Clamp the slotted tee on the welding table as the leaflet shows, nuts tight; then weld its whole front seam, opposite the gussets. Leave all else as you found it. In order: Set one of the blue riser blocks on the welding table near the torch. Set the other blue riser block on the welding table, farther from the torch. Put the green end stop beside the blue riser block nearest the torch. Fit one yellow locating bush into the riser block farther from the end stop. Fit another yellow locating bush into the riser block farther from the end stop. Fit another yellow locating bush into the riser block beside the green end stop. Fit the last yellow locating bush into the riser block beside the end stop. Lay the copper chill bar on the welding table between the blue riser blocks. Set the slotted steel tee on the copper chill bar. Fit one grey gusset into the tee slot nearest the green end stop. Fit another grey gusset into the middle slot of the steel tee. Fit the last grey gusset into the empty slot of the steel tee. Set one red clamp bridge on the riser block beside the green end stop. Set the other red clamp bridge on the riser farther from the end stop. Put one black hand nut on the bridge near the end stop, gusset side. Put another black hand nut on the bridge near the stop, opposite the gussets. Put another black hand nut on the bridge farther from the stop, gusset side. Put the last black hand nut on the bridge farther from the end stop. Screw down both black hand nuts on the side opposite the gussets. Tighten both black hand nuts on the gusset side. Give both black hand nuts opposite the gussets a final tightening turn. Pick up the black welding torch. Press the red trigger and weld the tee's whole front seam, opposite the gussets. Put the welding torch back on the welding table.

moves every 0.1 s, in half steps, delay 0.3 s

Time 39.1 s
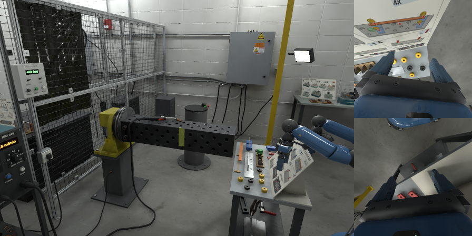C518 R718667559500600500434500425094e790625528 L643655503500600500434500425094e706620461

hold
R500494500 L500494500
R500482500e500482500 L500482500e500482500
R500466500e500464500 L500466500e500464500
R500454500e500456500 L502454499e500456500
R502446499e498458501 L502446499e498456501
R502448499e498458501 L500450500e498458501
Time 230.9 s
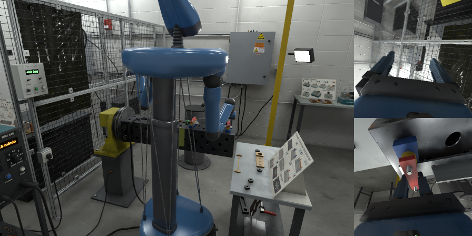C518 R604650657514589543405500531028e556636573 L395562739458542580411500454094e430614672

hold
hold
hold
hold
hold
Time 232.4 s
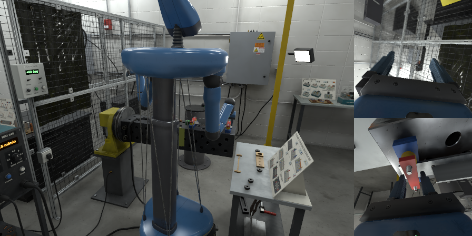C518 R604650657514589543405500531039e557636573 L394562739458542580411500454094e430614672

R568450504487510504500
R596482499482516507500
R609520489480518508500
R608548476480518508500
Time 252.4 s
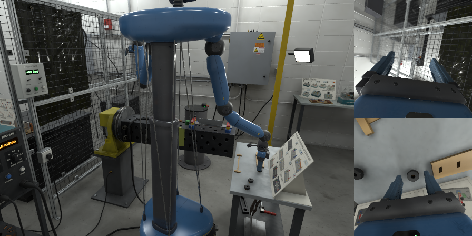C518 R637692558500600500545500589057e570589561 L394517739458542580411500454094e430569672

R500502500
hold
R500500500500500500460
R499500499500500500460
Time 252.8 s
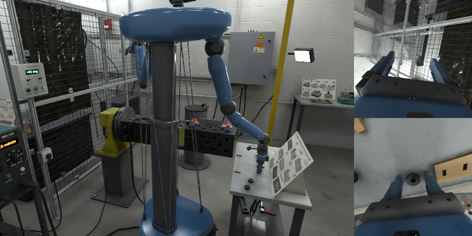C518 R637697558500600500545500589057e575588561 L395517739458542580411500454094e430569672

R499500499500500500460
hold
R500500500500500500460
R500500500500500500490
R500500500500500500490
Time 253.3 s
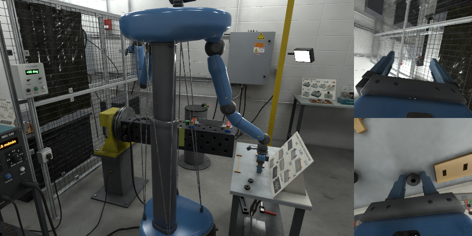C518 R637697558500600500545500589043e575588561 L395517739458542580411500454094e430569672

R500500500500500500490
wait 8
R489478505500498500500
R474458514500492500500
R450452537500474500500
R433454563500454500500
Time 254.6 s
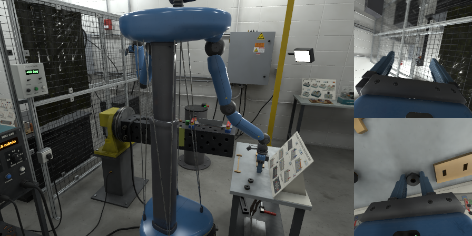C518 R637697558500600500545500589035e575588561 L395517739458542580411500454094e430569672

R429452580500436500500
R439446587501426501500
R446444588501422501500
R449444588501420501500
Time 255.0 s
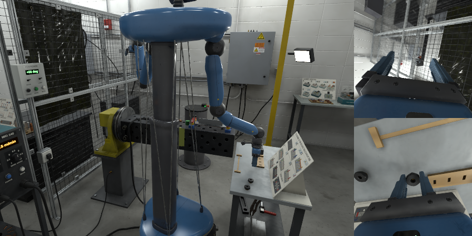C518 R627688566500600499527501596035e556591562 L395517739458542580411500454094e430569672

R451446587501418501500
R451446584501416501500
R448446581501418501500
R446448580501418501500
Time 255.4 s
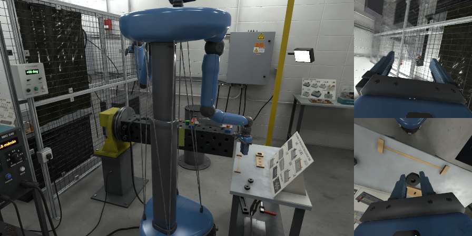C518 R614676585501600499470501596035e543591560 L394517739458542580411500454094e430569672

R442450578500416503500
R441454577500418503500
R438456577501418501500
R434456575501418501500
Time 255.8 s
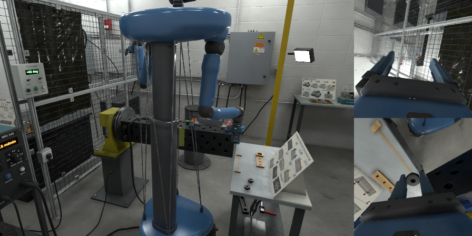C518 R603664603501600499420501560035e540591555 L394517739458542580411500454094e430569672

R431458573501418501500
R425460572500416503500
R420462572500418503500
R414464572501418501500
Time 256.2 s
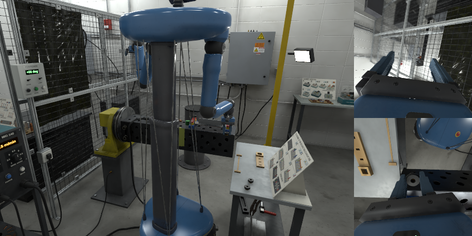C518 R590654619501600499400501503035e544591554 L395517739458542580411500454094e430569672

R410468571501418501500
R407470571500420503500
R403472569500424503500
R401474568501428501500
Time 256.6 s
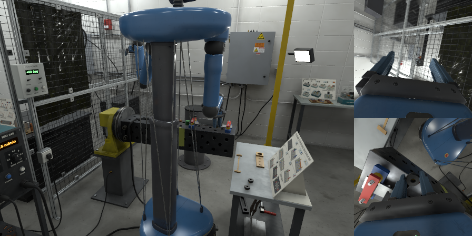C518 R572646634501600499417500444035e548591558 L395517739458542580411500454094e430569672

R400478569500434500500
R401482571499440501500
R408488572500448503500
R421496571501460501500
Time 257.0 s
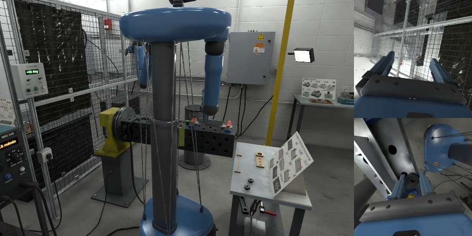C518 R554641647501600500455500411035e549591570 L395517739458542580411500454094e430569672

R448510553501476501500
R475524532501488501500
R493518515
R497504506
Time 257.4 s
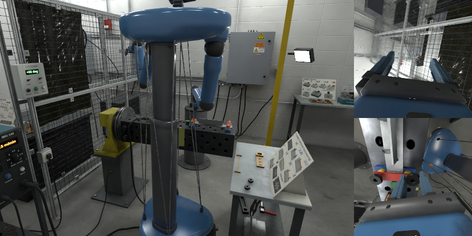C518 R532638664501600499498499400035e545588586 L394517739458542580411500454094e430569672

hold
hold
R500500500
R500502497
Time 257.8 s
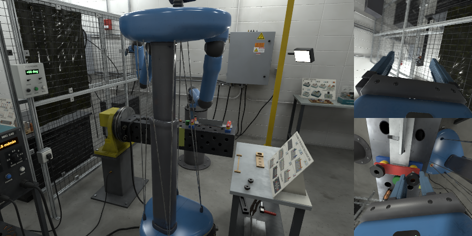C518 R529642669500600500503500400035e544587591 L395517739458542580411500454094e430569672

R500504497
R500506497
R501510499
R501510499
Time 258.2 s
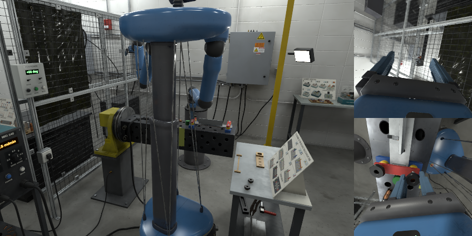C518 R529642669500600500503500400035e544587590 L394517739458542580411500454094e430569672

R500510500
R499510499
R499510499
R499506499
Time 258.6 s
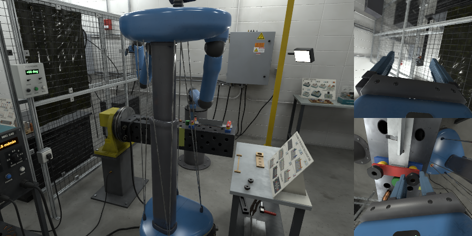C518 R529644669500600500503500400035e544587590 L395517739458542580411500454094e430569672

hold
hold
hold
R499506499500546500500
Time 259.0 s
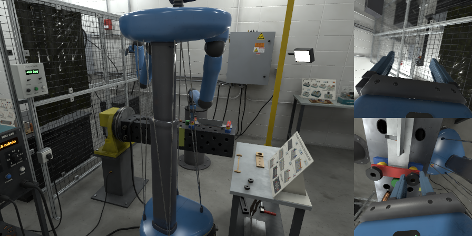C518 R529645669500600500503500400035e544587590 L395517739458542580411500454094e430569672

R499506499500594500500
R499506499500614500500
R499506499500616500500
R499506499500614500500
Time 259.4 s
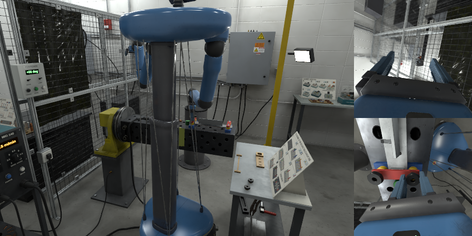C518 R529645669500600500480500402035e544587590 L395517739458542580411500454094e430569672

R499506499500614500500
R499506499500616500500
R500506500500616500500
R500506500500616500500
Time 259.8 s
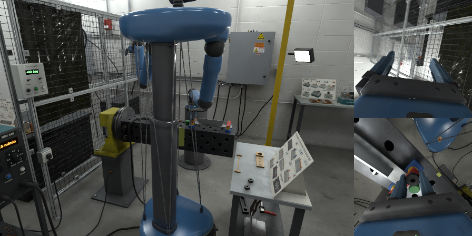C518 R529645669500600500412500452035e544587590 L395517739458542580411500454094e430569672

R500506500500616500500
R500506500500616500500
R500506500500614500500
R500506500500614500500
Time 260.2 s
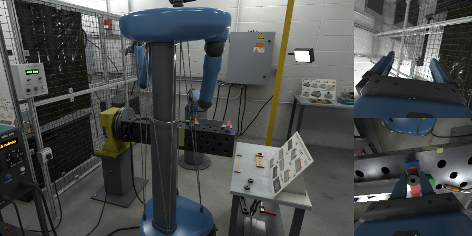C518 R529645669500600500407500536035e544587590 L394517739458542580411500454094e430569672

R500506500500616500500
R501506499500616500500
R501506499500616500500
R501506499499614499500
